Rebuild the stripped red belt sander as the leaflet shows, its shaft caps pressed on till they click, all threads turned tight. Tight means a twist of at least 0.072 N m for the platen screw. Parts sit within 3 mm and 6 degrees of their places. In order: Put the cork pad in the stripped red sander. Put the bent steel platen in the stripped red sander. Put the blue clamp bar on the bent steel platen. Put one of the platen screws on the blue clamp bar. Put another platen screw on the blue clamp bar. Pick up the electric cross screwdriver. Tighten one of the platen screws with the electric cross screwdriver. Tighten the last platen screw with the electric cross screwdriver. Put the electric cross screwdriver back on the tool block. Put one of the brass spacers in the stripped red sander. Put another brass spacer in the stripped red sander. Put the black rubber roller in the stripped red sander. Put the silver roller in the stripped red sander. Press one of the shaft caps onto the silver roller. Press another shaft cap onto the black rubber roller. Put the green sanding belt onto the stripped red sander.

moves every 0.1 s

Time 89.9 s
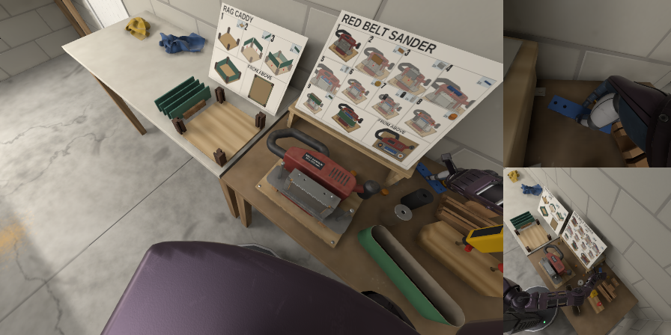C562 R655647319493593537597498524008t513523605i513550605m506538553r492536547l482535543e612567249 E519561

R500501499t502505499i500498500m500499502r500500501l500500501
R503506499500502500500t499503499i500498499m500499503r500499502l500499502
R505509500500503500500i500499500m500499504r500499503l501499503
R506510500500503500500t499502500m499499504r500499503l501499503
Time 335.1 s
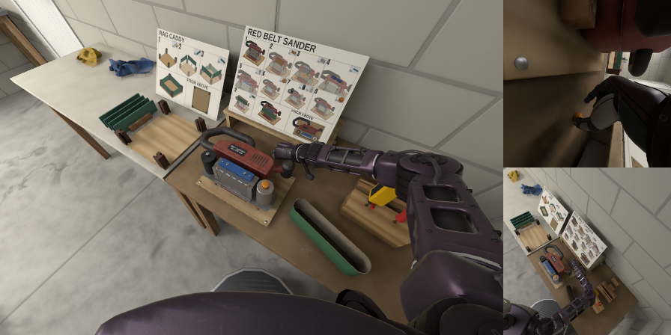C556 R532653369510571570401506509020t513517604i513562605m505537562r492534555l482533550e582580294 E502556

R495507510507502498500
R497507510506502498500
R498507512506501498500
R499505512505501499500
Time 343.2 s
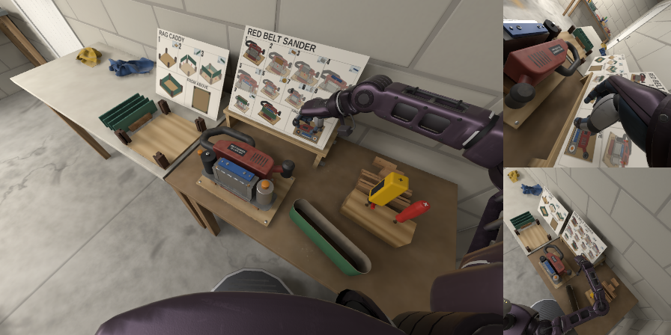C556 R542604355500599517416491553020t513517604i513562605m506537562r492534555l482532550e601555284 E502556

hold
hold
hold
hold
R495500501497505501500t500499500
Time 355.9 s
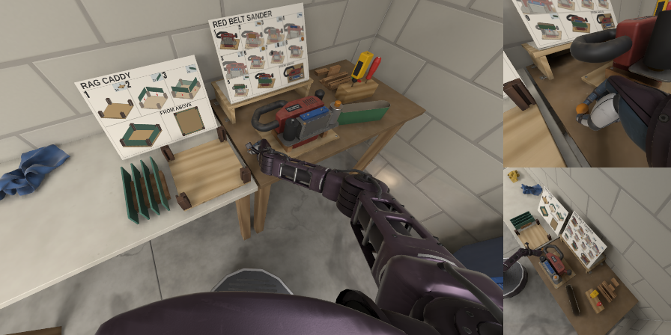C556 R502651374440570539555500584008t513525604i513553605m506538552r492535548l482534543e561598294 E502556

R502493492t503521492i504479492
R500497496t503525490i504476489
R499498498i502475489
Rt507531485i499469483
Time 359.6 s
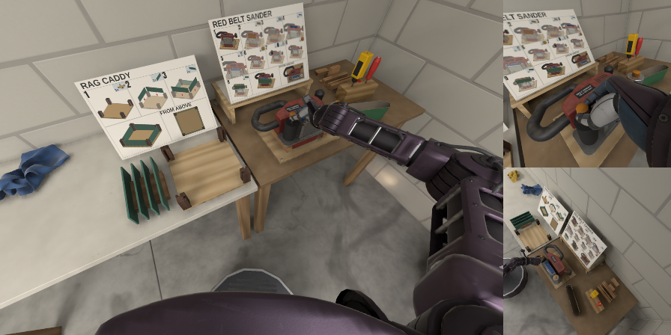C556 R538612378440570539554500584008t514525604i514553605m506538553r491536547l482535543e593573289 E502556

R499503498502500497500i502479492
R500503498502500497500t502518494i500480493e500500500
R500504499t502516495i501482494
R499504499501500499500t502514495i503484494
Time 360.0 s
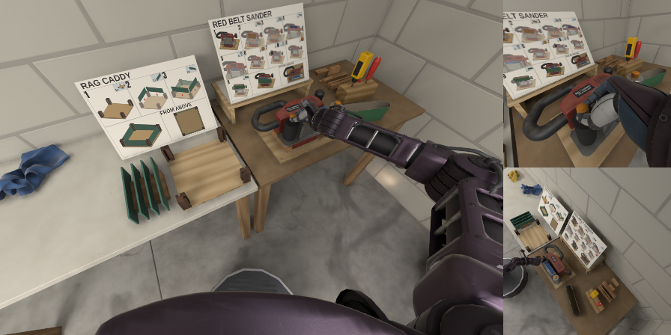C556 R538614378442571541554496584008t513525604i512554606m506538553r491536547l482535543e593573289 E502556

R499506499t501511497i502487496
R499505499t501508498i502491497
R499503499t501509498i502490497
Rt501511497
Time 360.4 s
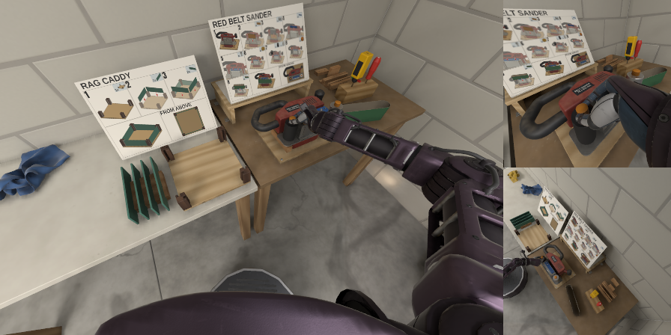C556 R538616378442571541554496584009t513524604i513553605m506538553r491536547l482535543e592575288 E502556

Rt501514496i502487496
Rt501516495i502485495
Rt502521493i503480492
R499500499t504532485i506469484l500500501
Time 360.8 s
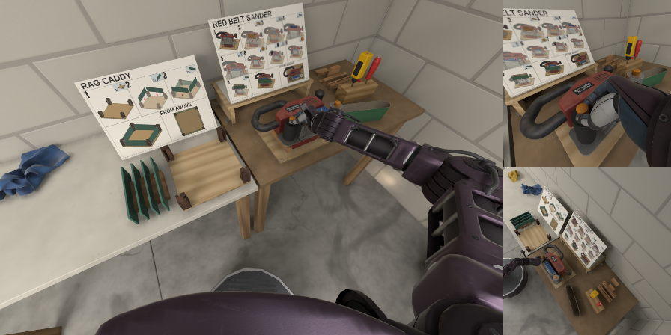C556 R538616378442571541554496584008t513525604i513553605m506538553r491536547l482535543e592575288 E502556

R499501499t505537480i507464478
R499501500t505537479i508463477
Rl500500499
R499501500
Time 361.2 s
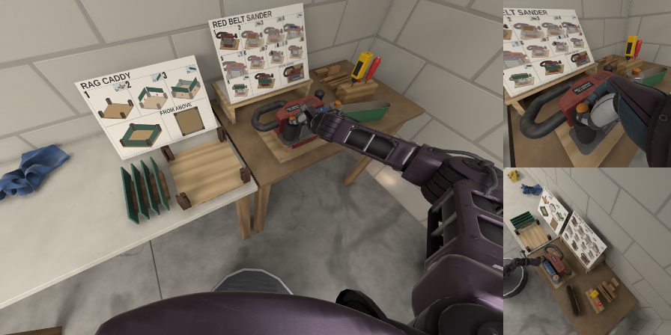C556 R538616378442571541554496584007t513526604i513553605m506538553r491536547l481535543e592575289 E502556

R499503500
R499505500
R499506500
R499507500
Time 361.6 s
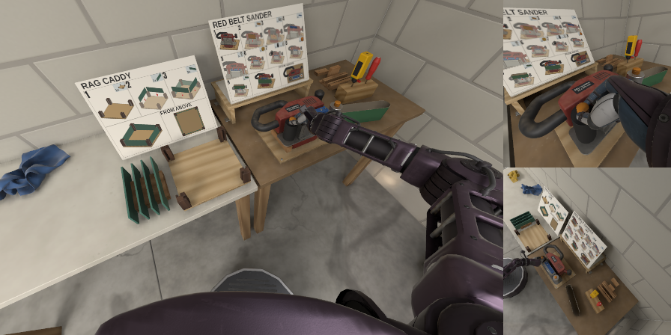C556 R538617379442571541554495584007t514527604i513553605m506538553r491537547l481535542e592576289 E502556

R499508500
hold
hold
R498504501
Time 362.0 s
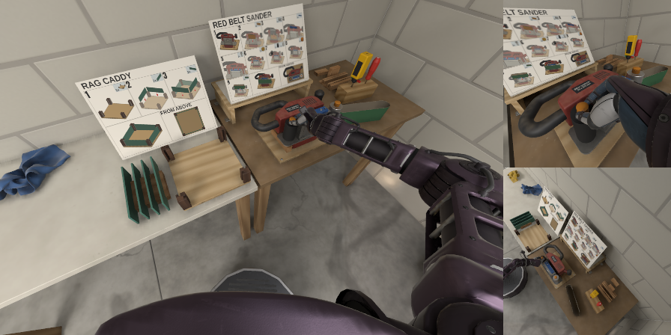C556 R539618379442570541554495584006t515527604i513553605m506538553r491537547l481535542e592577289 E502556

R498501501
R498499501
R499497501
R499497500
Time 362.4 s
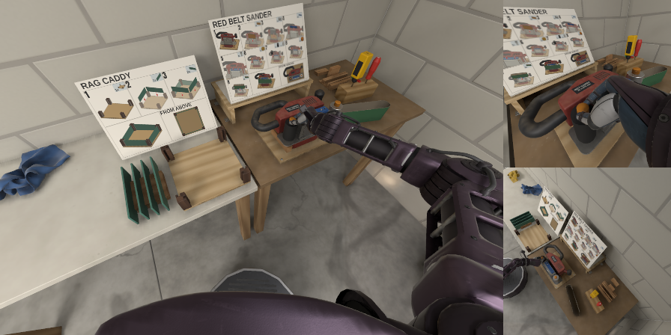C556 R538617378443571541554495584007t513526604i513553605m506538553r491537547l481535542e592576288 E502556

hold
hold
R499499500
R499500500
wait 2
Rt501520493i504479492
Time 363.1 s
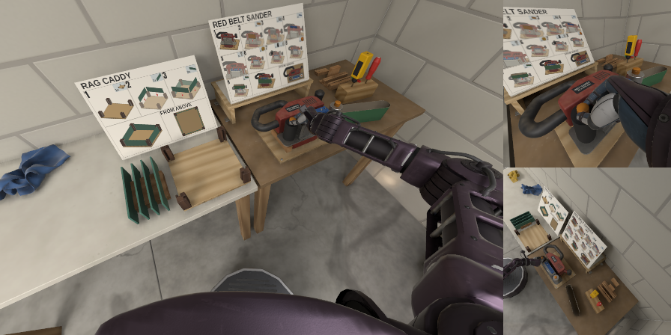C556 R538617378443571541554495584007t513526604i513553605m506538553r491537547l481535542e592576288 E502556

Rt500501500i500499500
Rt500498500i499502500
Rt499497500i497504500
Rt500493499i499508499m500499502r500500501l500500501
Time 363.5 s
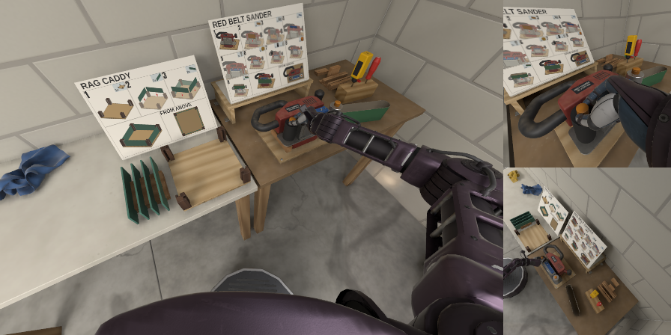C556 R538617378442571541554496584011t513523604i513556606m506538553r491537547l481535542e592576288 E502556

Rt499493500m500500505r500498505l501498504
Rt500495500i500503500r500499503l501499503
Rt500499500m499500505r500498505l501499505
R499493499m499499504r500499504
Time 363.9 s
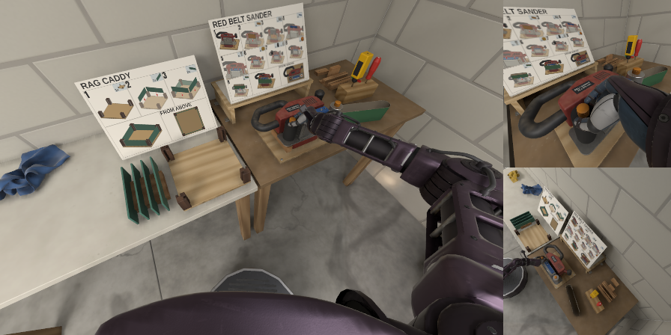C556 R538617378442571541554496584020t513517604i513561605m506537558r491535551l482533546e592576288 E502556

R499482499m500499504l500499503
R499471499t500488501i500512500m500500502l500500501e505483502
R500464499500499499500t500485501i500514500r500500501l500500501e507478501
R506468499498496497500t500490500i500510499m500500501e508475500
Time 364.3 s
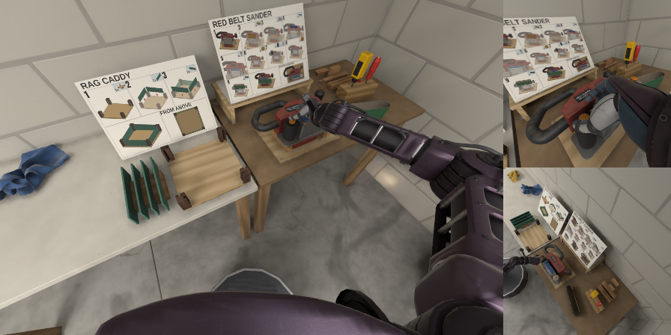C556 R539607378443571541554495584032t513509605i513570606m505537562r491534555l482533549e594570289 E502556

R516480499496490495500t500491500i500508500e510474497
R522490499495486493500i500505500e511474494
R525495499495485492500i500504500
R524497499495485491500
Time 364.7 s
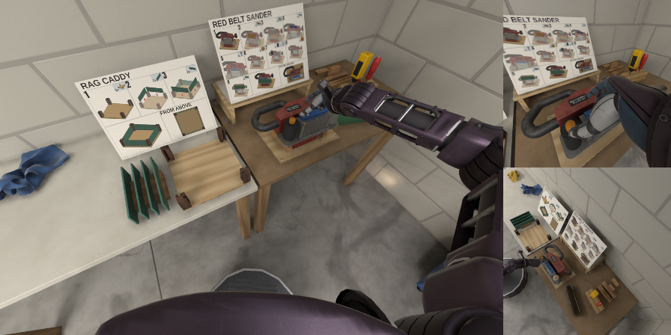C556 R547602378444578526538497592045t513500605i513578606m505536562r491534555l482533550e598560287 E502556

R524498500496486491500
R523498499496486490500
R523498499497485490500
R523498498497484490500
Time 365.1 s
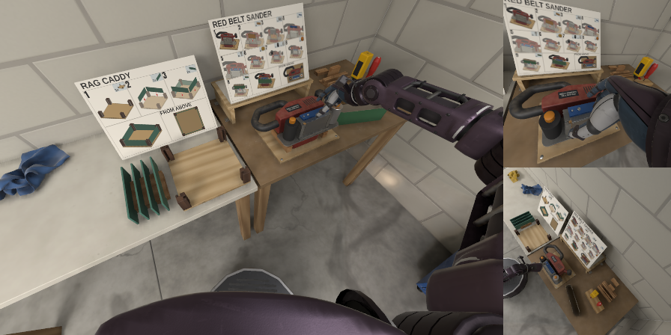C556 R558602377451587511519498598045t513500605i513578605m505536563r491534555l482533550e598556287 E502556

R522498498498485490500
R519498498499486491500
R515499498499489493500
R510499498499492495500
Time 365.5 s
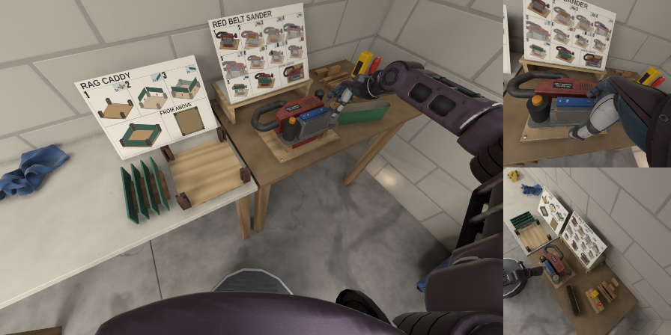C556 R566601377461592500499500600045t513500605i513578605m505536563r491534555l482533550e597556288 E502556

R505500499
R501499499
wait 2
Ri500501500
Rt500498499i502504500m499501509
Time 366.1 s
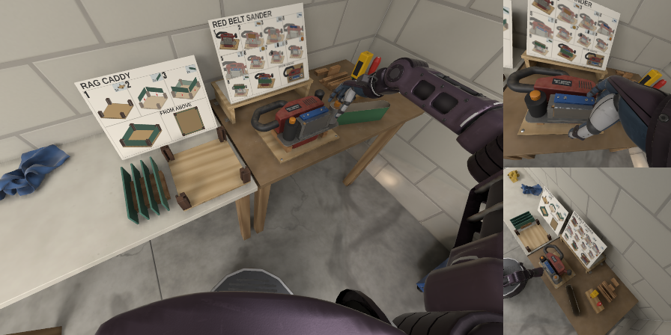C556 R568601376462593498496500600045t513500605i513579605m505536563r491534555l482533550e597556288 E502556

Rt500494500i504507500m499510528
Rt500491499i505508500m499535540
Rt500492499i505506499m501546533
Rm501542514
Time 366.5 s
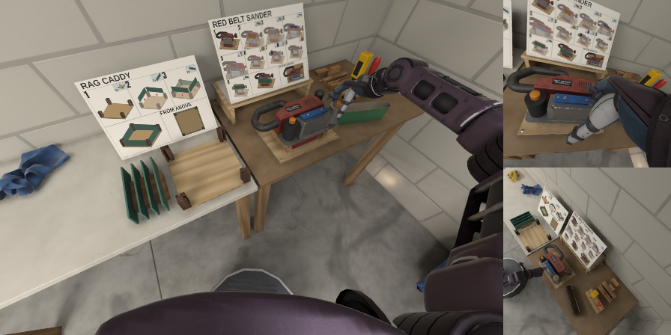C556 R568601376462593498496500600072t513492604i518587605m504565604r491534555l482533550e597556288 E502556

Rm501524501
hold
Rm500504500
hold
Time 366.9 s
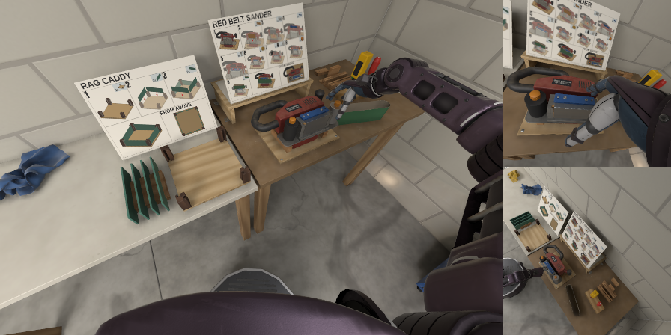C556 R568601377462593498496500600081t513490603i519588605m505589605r491534555l482533550e597556288 E502556

B502496501
B506489502
B511480504
B515471506
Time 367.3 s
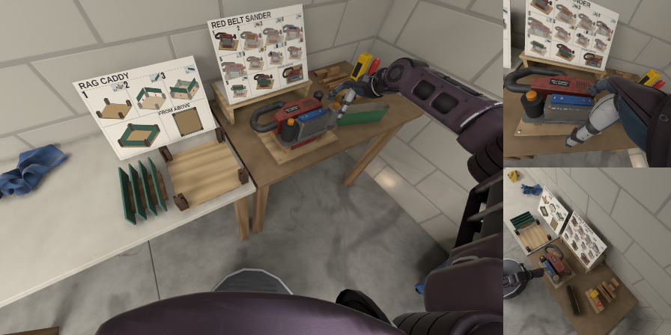C556 R569601377463593499496500600081t513490603i519589605m505590605r491534555l482533550e598557289 E502556

B519463508
B523456510
B527450511
B529445512
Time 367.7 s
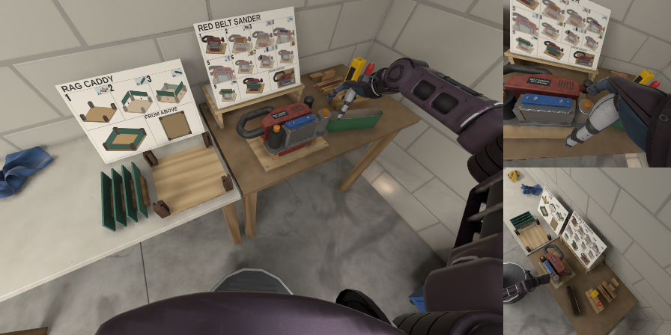C556 R568601377463593498496500600081t513490603i519589605m505590605r491534555l482533550e598557288 E502556

B531442513
B531441513
B532439513
B532439513
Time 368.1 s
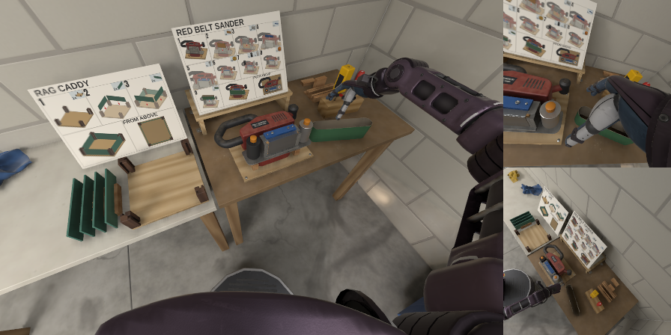C556 R568601377463593498496500600081t513490603i519589605m505590605r491534555l482533550e598556288 E502556

B531442513
B530444512
B527448511
B524455510
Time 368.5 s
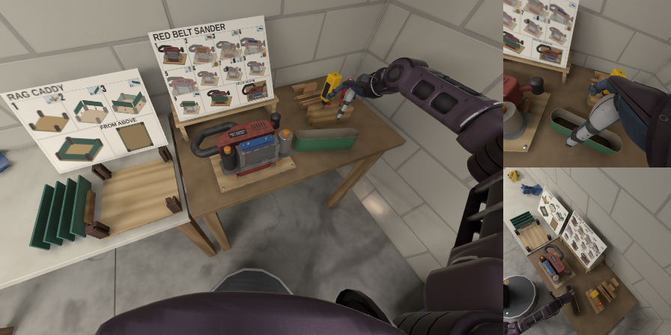C556 R568602376462593498496500600081t513490603i519589605m505590605r491534555l482533550e596556288 E502556

B521461509
B516469507
B512477505
B508486503
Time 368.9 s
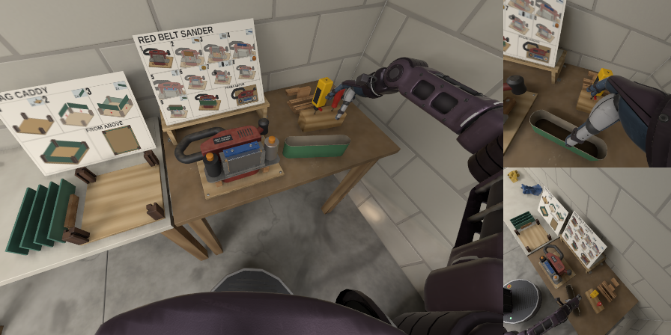C556 R567601376462593498496500600081t513490603i519589605m505590605r491534555l482533550e596556288 E502556

hold
hold
hold
hold
